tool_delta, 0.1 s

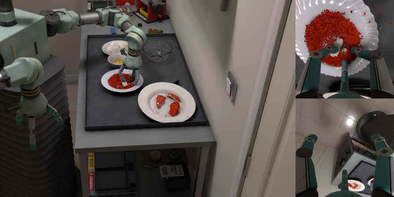R -348 879 1016, 0 100 0, -6 0 100, 142, tips 0 -82 147, 71 41 147, -71 41 147. L -53 1073 1635, -11 99 -1, 39 6 92, 39, tips 0 28 147, 24 -13 146, -24 -14 147. Base. Camera 1108, 2 59 81, 100 -3 0

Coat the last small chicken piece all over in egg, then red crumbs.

R500500500t500499500 L509495506504508500501i501500500m500500500 B500500500
